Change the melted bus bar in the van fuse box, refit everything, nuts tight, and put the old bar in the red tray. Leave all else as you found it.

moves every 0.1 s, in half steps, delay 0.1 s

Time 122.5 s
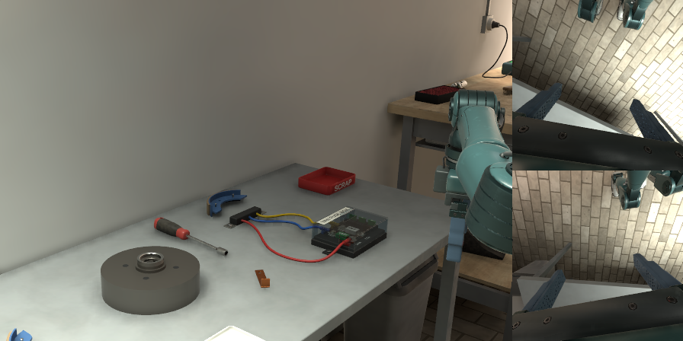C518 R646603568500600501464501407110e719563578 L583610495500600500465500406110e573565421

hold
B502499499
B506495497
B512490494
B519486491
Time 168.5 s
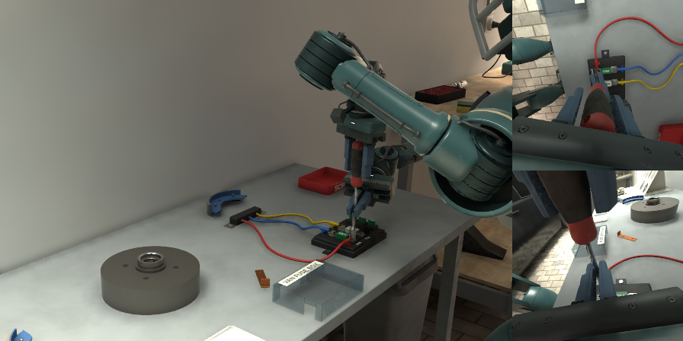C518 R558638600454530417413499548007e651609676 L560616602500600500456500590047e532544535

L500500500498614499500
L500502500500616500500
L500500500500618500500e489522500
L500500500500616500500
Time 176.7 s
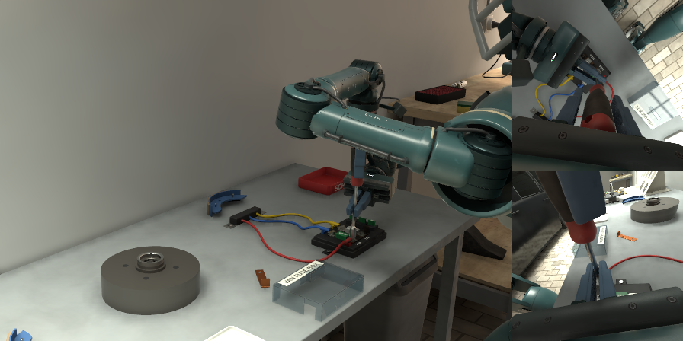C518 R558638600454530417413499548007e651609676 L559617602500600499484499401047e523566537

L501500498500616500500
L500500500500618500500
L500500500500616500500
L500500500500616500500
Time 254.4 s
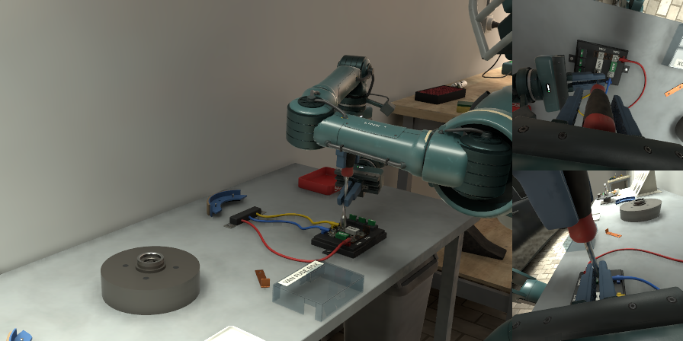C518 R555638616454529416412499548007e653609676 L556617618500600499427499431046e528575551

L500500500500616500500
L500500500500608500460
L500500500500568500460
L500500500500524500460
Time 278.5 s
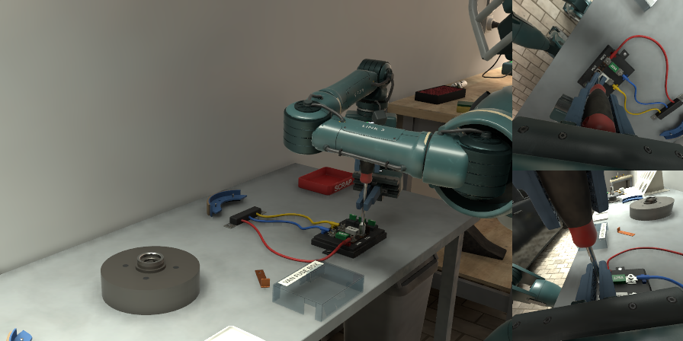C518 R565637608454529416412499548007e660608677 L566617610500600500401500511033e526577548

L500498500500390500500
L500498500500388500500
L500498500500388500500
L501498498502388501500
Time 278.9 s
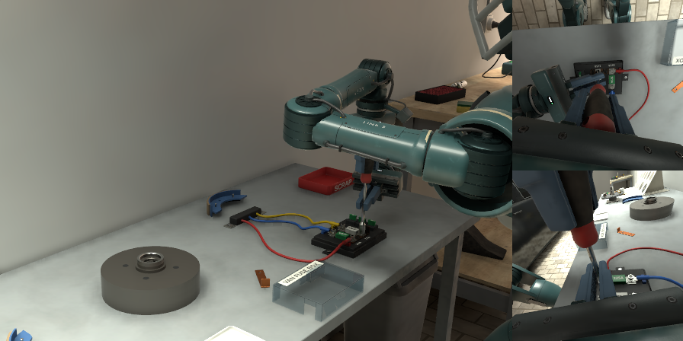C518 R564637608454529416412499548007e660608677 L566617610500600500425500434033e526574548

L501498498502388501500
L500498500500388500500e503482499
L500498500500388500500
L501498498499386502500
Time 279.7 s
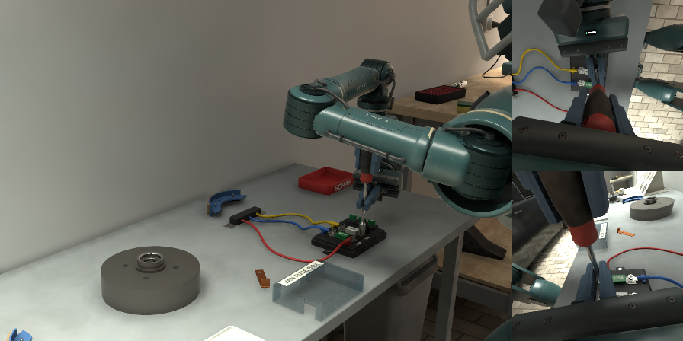C518 R565637608454529416412499548007e660608677 L566617610499600501575501434033e527569547

L502500501497386501500
L503500499497388501500e506474501
L501498498500388500500
L501498498500388500500
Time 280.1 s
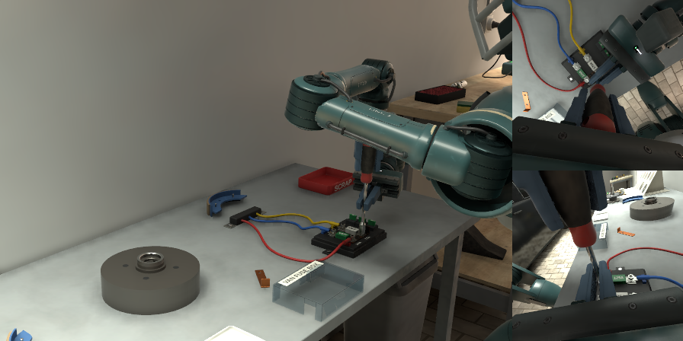C518 R565637608454529416412499548007e660608677 L566617610499600499599501513033e528565547

L501498498498386499500
L502498501498386499500
L503498499498388499500
L501500498498388499500
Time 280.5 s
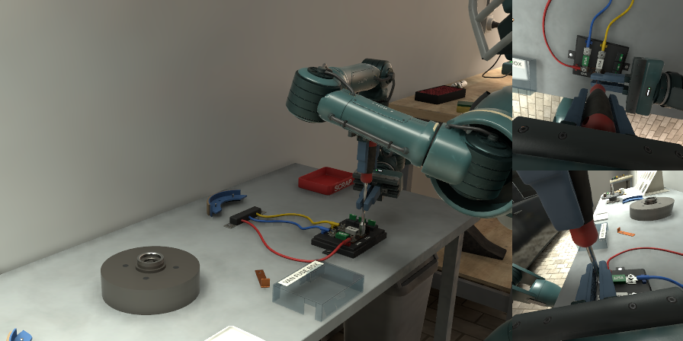C518 R565637608454529416412499548007e660608677 L566617611499600499555501584033e528561546

L501500498500386500500
L501500498500386500500
L500498500498386499500
L500498500498396499513
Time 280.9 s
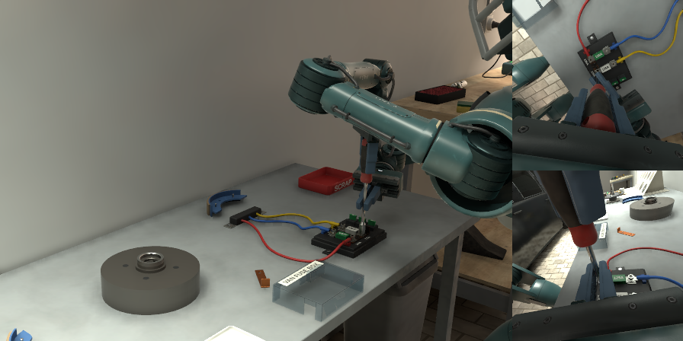C518 R565637608454529416412499548007e660608677 L566617610500600499473501596033e529557546

L500498500500434500500
hold
hold
L500502500498508499500
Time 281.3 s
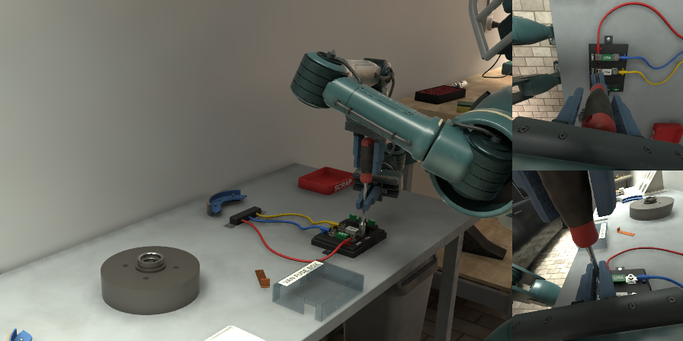C518 R565637608454529416412499548007e660608677 L566617610500600499438501578046e530554545

L500502500500550500500
L500500500502594501500
L500500500500612500500
L500500500500616500500
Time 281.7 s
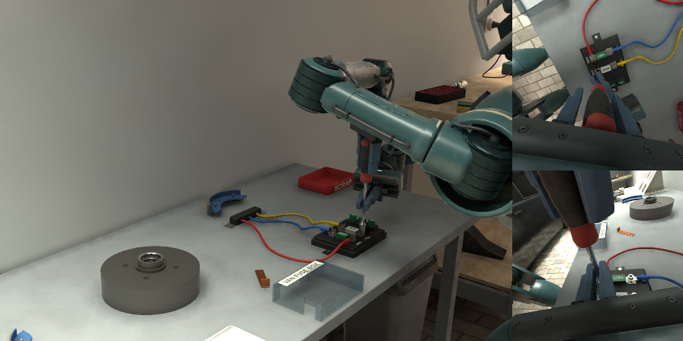C518 R565637608454529416412499548007e660608677 L566617610500600499481501598046e530556545

L500500500500616500500e496512500
L500500500500618500500
L500500500500616500500
L500500500500616500500
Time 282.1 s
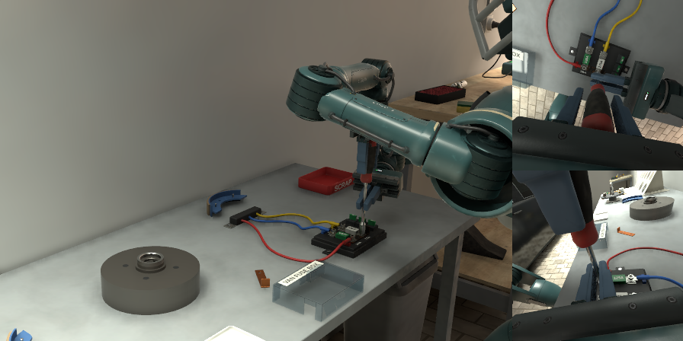C518 R565637608454529416412499548007e660608677 L566617610500600499564501577046e528560546

L500500500500616500500
L501500498500616500500
L500500500500616500500
L500500500500616500500
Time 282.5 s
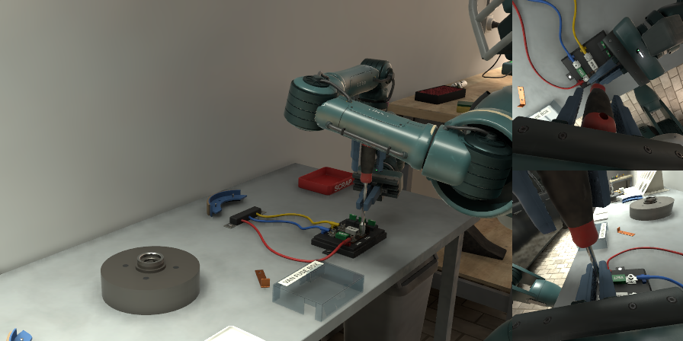C518 R565637608454529416412499548007e660608677 L566617610500600500600500500046e527565547

L500502500498618499500
L500500500498616499500
L500500500500616500500
L500500500500616500500
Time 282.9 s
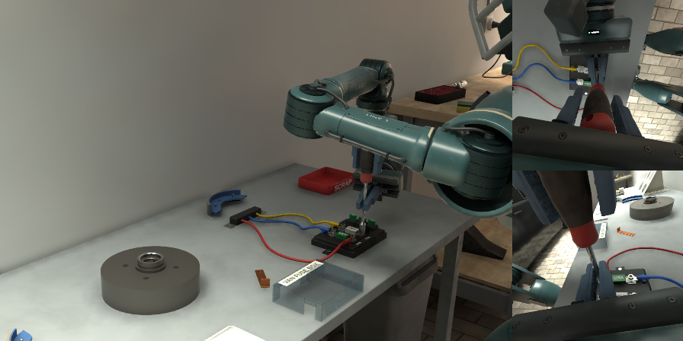C518 R565637608454529416412499548007e660608677 L566617610500600499563500422046e527569547

L500502500500616500500
L502500501500618500500e498506499
L501500498498618499500
L500500500498616499500
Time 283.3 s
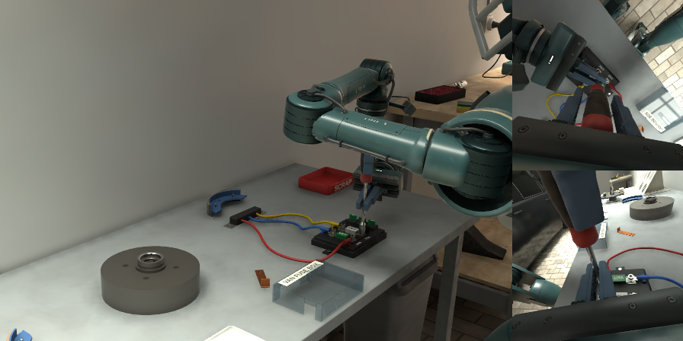C518 R565637608454529416412499548007e660608677 L566617610500600500480500402046e526572548

L500500500500618500500
L500500500500618500500
L500500500500618500500
L500500500500616500500
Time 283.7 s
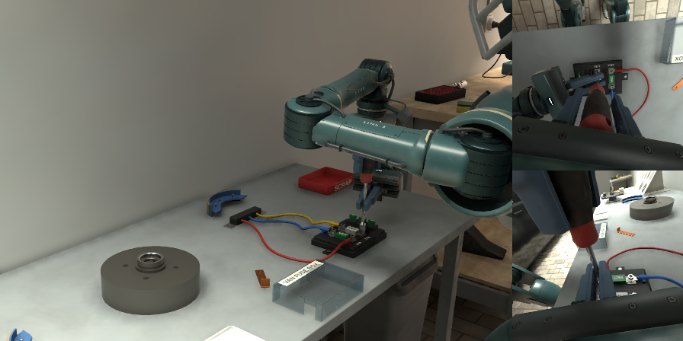C518 R565637608454529416412499548007e660608677 L566617610500600499411499454046e526574548

L500500500500616500500
L500500500500608500460
L500500500500568500460
L500500500500524500460
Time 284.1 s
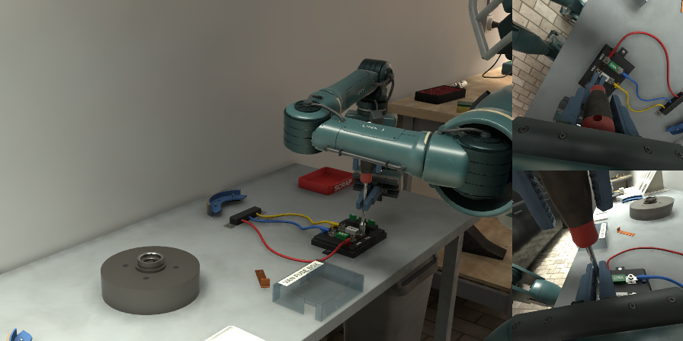C518 R565637608454529416412499548007e660608677 L566617610500600500405500533037e526577548

hold
hold
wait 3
L501498498500476500500
L501498498501450498500
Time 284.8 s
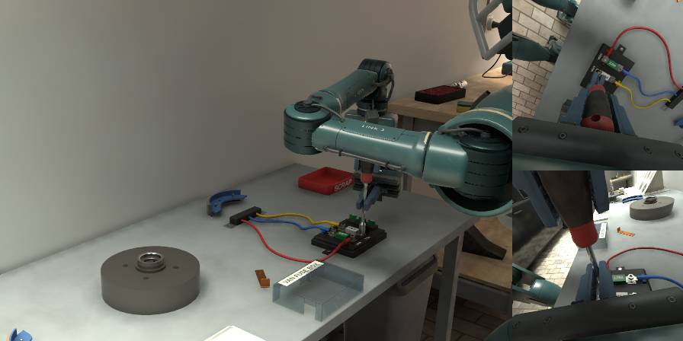C518 R565637608454529416412499548007e660608677 L566617610500600500406500534034e526577549

L501498498501422498500
L500498500500400500500
L502498501500388500500e501482498
L502498501500388500500
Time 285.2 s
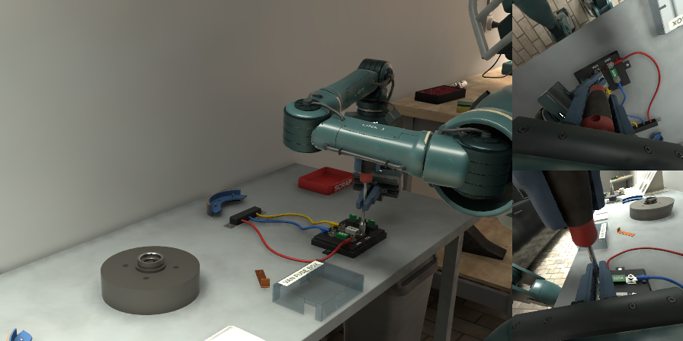C518 R565637608454529416412499548007e660608677 L566617610500600500404500471034e526576548

L501498498500388500500
L501498498500386500500
L502498501500386500500
L502498501500388500500
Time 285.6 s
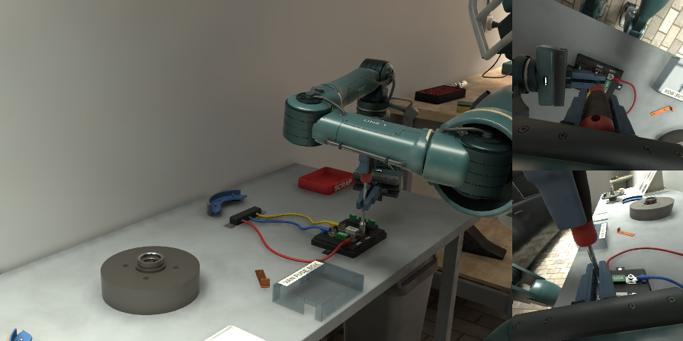C518 R565637608454529416412499548007e660608677 L566617610499600501459500409034e526573547

L502498501500390500500
L500498500500388500500
L500498500500388500500
L500498500500386500500e504480500
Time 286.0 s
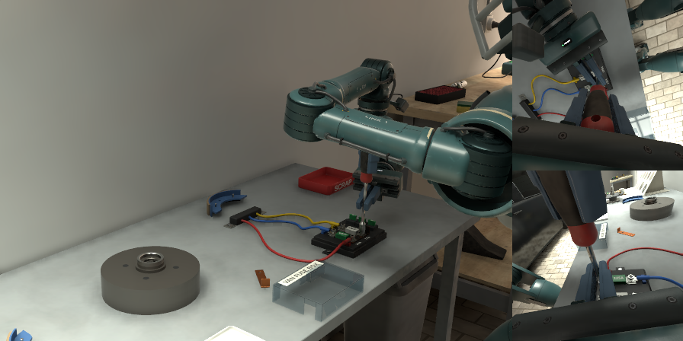C518 R565637608454529416412499548007e660608677 L566617610499600500541500409034e527570548

L500498500500386500500
L500498500500388500500
L500498500498388499500
L500498500498388499500
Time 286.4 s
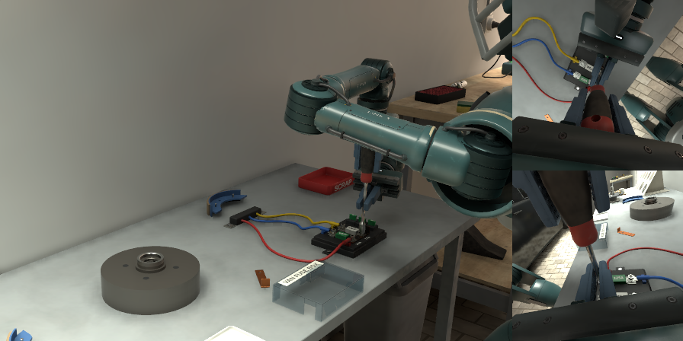C518 R565637608454529416412499548007e660608677 L566617611499600499596501472034e527567547

L501498498500390500500
L501498498500388500500
L501498498498386499500
L500498500498386499500
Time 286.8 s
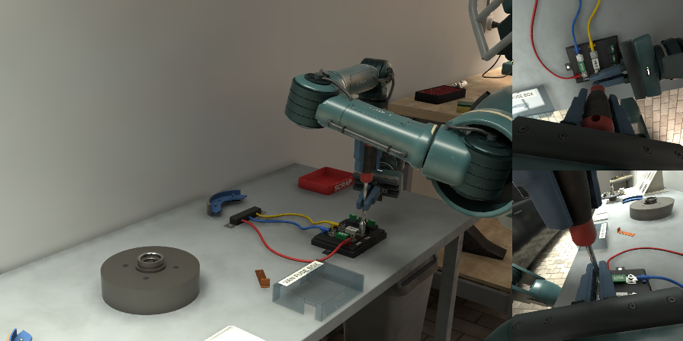C518 R565637608454529416412499548007e660608677 L566617611500600499585501553034e528564547

L501498498498388499500e506474496
L501498498500388500500
L501498498500386500500
L501500498498388499500
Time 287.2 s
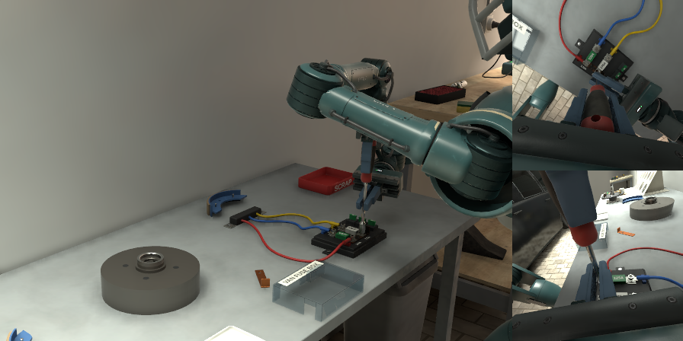C518 R565637608454529416412499548007e660608677 L566617610500600500515500599034e529559546

L501500498498390499500
L501500498500396500512
L501498498500434500500
L500498500498476499500
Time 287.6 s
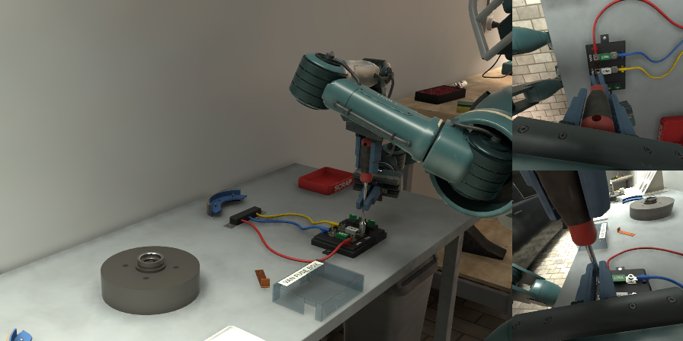C518 R565637608454529416412499548007e660608677 L566617610500600500442500581040e530555545

L500500500498496499500
L500502500500508500500
L500500500500550500500
L498500499499594502500
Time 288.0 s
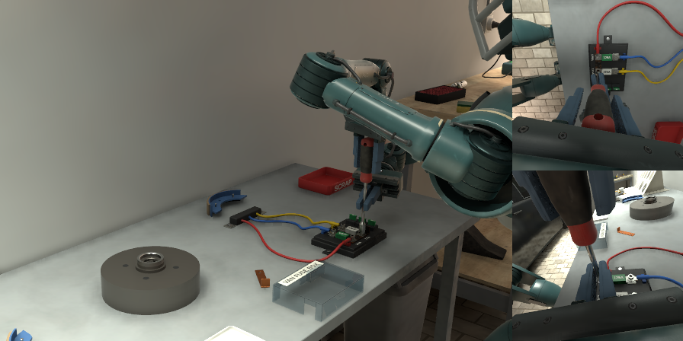C518 R565637608454529416412499548007e660608677 L566617610501600500444501583046e530554545

L500500500499612502500
L500500500500616500500
L500500500500616500500
L500500500500618500500
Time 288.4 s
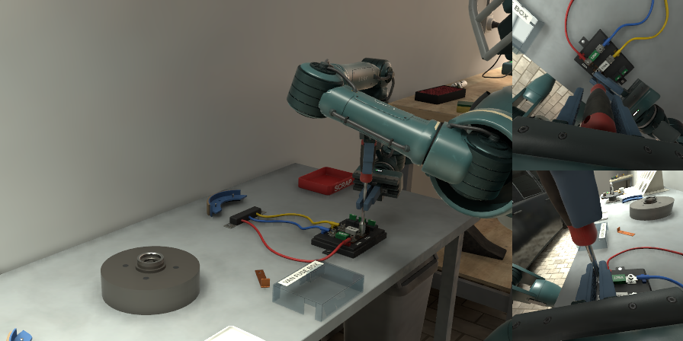C518 R565637608454529416412499548007e660608677 L566617610500600499524501597046e529559546

L500500500500618500500
L500502500500616500500e497514503
L500500500500616500500
L502500501498616499500
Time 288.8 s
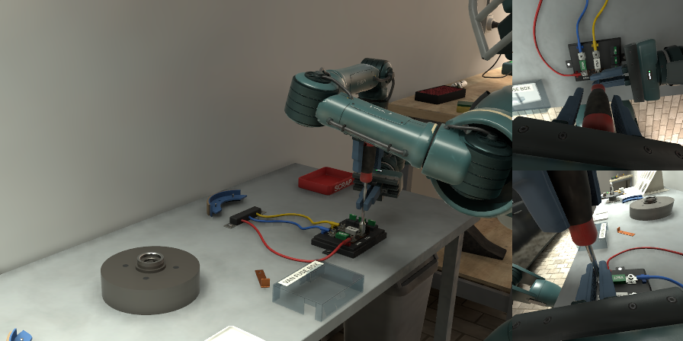C518 R565637608454529416412499548007e660608677 L566617610499600499590501543046e528563546

L500502500498618499500
L500500500501618498500
L500500500501616498500
L500500500500616500500
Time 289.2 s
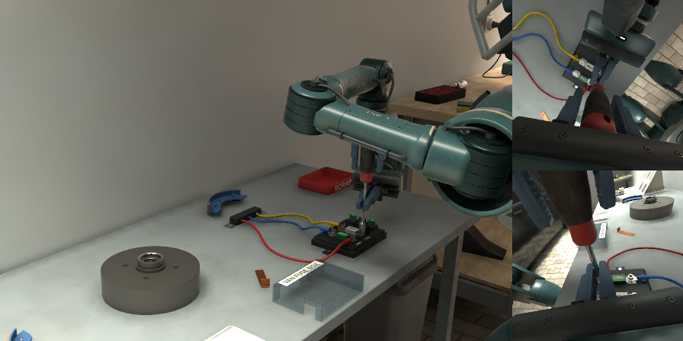C518 R565637608454529416412499548007e660608677 L566617610500600500590500457046e527567547

L502500501500618500500
L502500501500618500500
L500502500500618500500
L500500500500616500500
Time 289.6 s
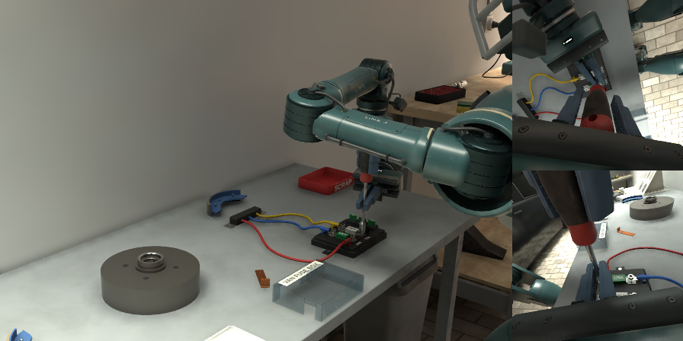C518 R565637608454529416412499548007e660608677 L566617610500600500523500403046e527571548

L500500500500616500500e501504503
L500500500500616500500
L500500500500616500500
L500500500500616500500
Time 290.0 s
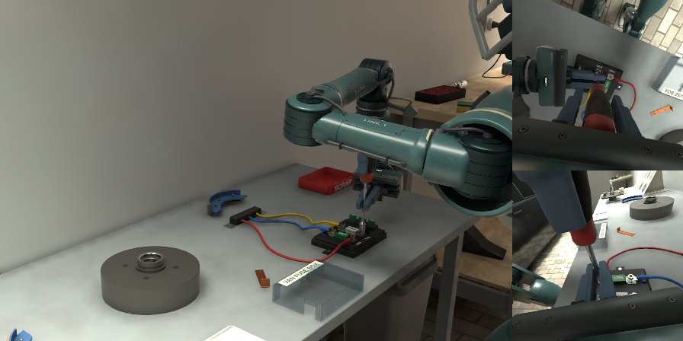C518 R565637608454529416412499548007e660608677 L566617610500600500439500421046e526573548

L500500500500616500500
L500502500497614501500
L500500500499618502500
L502500501500608500460
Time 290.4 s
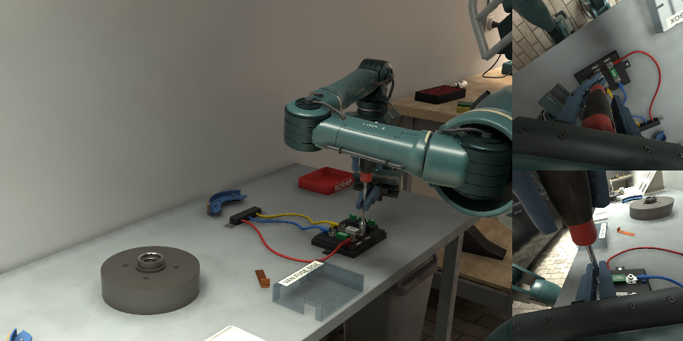C518 R565637608454529416412499548007e660608677 L566617610500600499400500496046e526575549

L500500500500568500460
L500500500500524500460
hold
hold
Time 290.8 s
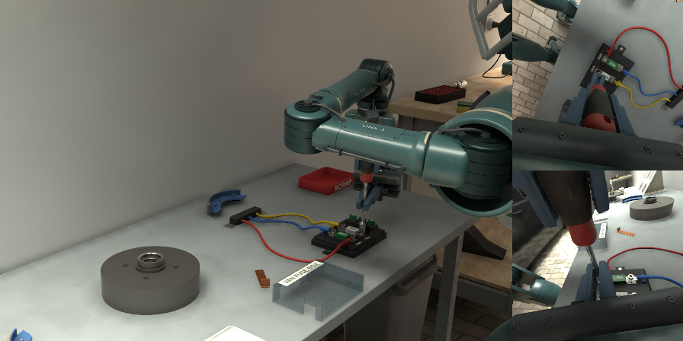C518 R565637608454529416412499548007e660608677 L566617610500600500407500537034e526577549

L500500500
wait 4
L500500500500476500500
L500498500500450500500
L500498500500422500500
L500498500500400500500
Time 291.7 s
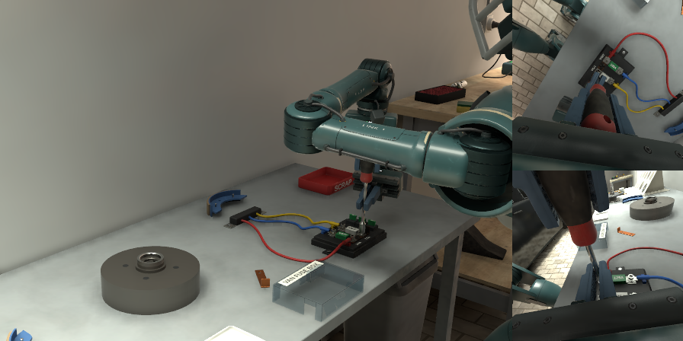C518 R565637608454529416412499548007e660608677 L566617610500600500402500519034e526576549

L500498500500388500500
L500498500500386500500e501484498
L500498500500386500500
L500498500500388500500
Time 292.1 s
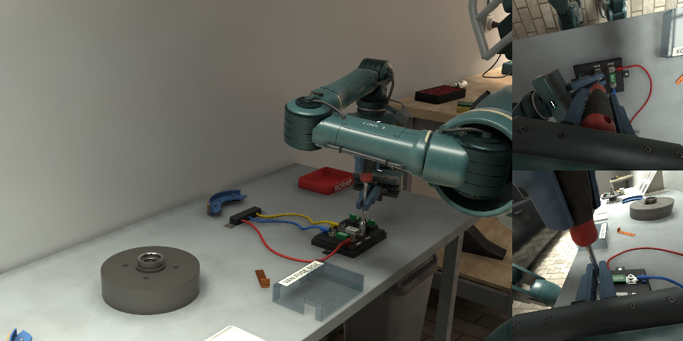C518 R565637608454529416412499548007e660608677 L566617611500600500418500443034e526574548

L500500500500390500500
L499500497500388500500
L499500497500388500500
L501500498500386500500
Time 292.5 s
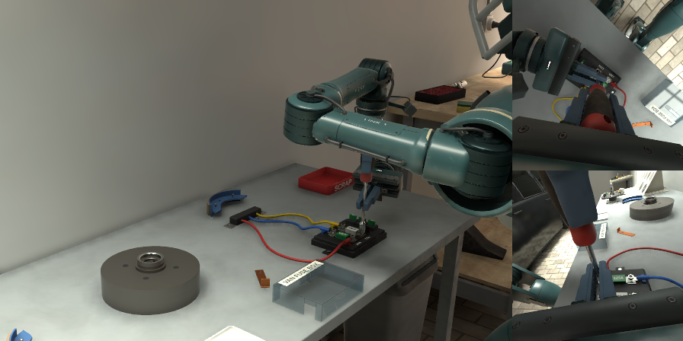C518 R565637608454529416412499548007e660608677 L566617610500600500489500401034e526572548

L501500498499388502500e502480496
L501500498498388499500
L501498498498388499500
R500500500500500500517 L501498498498388499500
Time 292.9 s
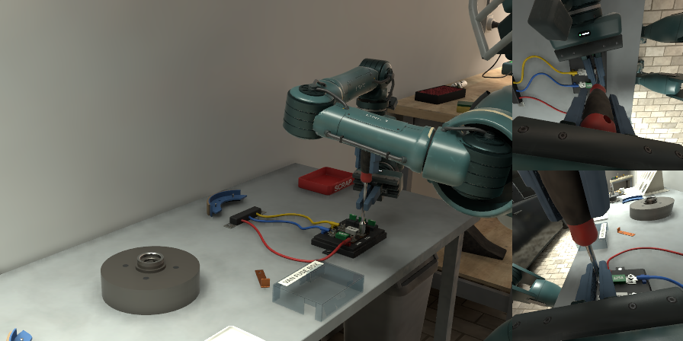C518 R565637608454529416412499548007e660608677 L566617610500600500568500426034e526569547

L503498499498386499500
L503498499498386499500
R503498503 L503498499498386499500
R507496510500500500518 L503498499500388500500
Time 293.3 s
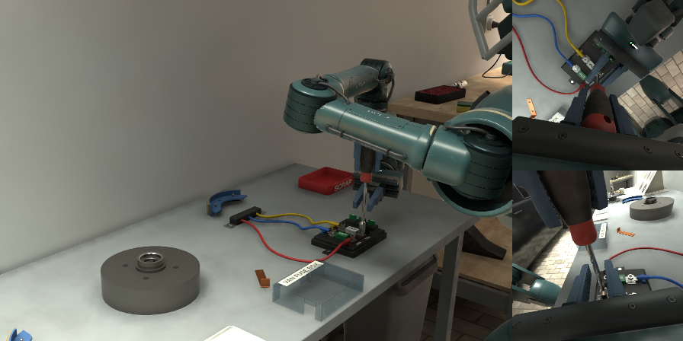C518 R565637608454529416412499548024e660608677 L566617610500600500600500503034e527566546

R513492521 L503500499500390500500e505478498
R519490532 L500500500500388500500
R522488540 L500498500498386499500
R522488540 L502498501500388500500
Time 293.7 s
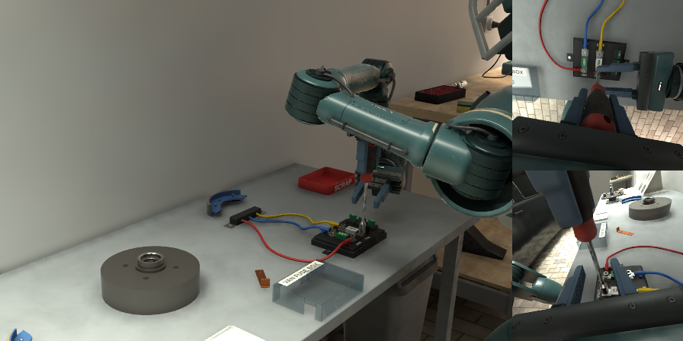C518 R567636613454529416412499548042e664607678 L566617610499600500564501577034e528561546

R516492529 L502500501500388500500
R510494517 L500500500500388500500
R505498509 L500500500500386500500
L500498500500396500500
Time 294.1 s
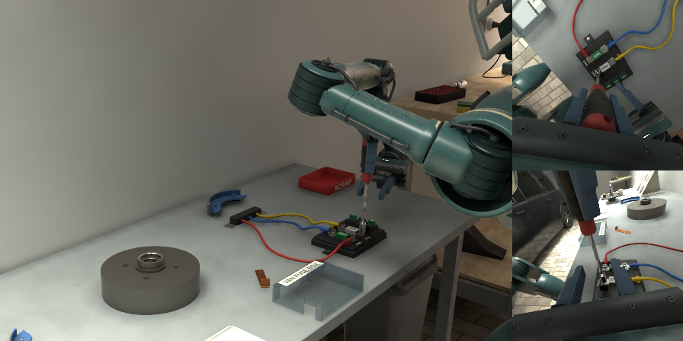C518 R571633619454529416412499548042e669605679 L566617610499600499483500599034e529557546

L500498500500436500500
hold
hold
L500500500500500500500
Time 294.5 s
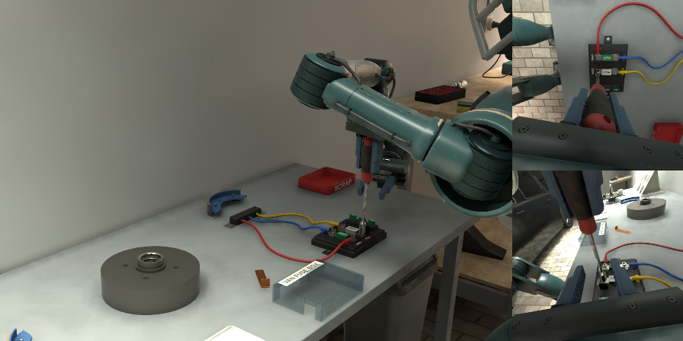C518 R571633620454529416412499548042e669605678 L566617610499600499438500578034e530555546

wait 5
L500498500
L501492498
L501484498
L500474496
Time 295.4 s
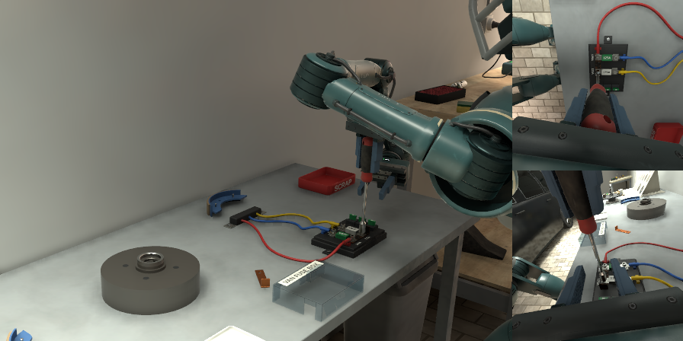C518 R571633620454529416412499548042e669605679 L566616610499600499438500578034e530554545

L496464489
L488458464500498500500e494476460
R500500500502502496474 L478458436500496500500e484476432
R499504497503504488500 L469460407500494500500e477484404
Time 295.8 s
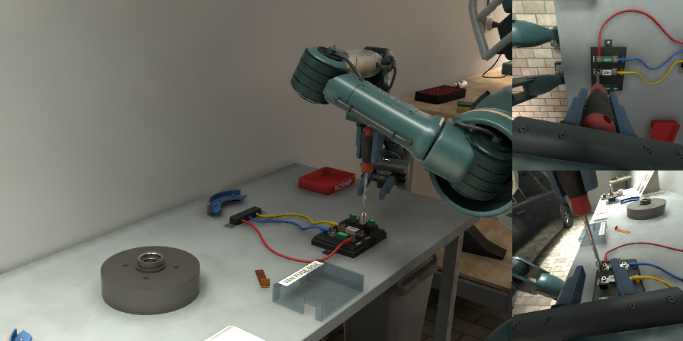C518 R571634620454529416412499548042e669605679 L565609607500600499438500578034e530551541

R496508494505508474500 L463462392500494500500e476492385
R494514489508516453500 L460464386498494499500e483500379
R495520487510526437500 L460462386498492499500e493506377
R493522486514534429500e449420512 L460462386498492499500
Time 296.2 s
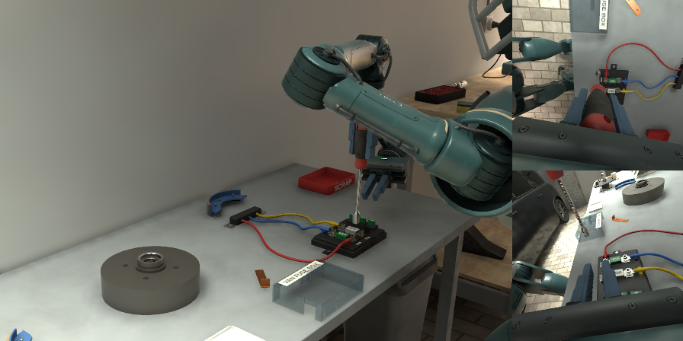C518 R570635618455542421418515555016e666600680 L558601584500600500434500575034e525549517

R495522487515538430500e432408505 L461464389497494501500
R494522489518544434500 L464466394499494502500
R496522489520550435500 L465466397500494500500
R496520489521554437500 L471472417498496499500
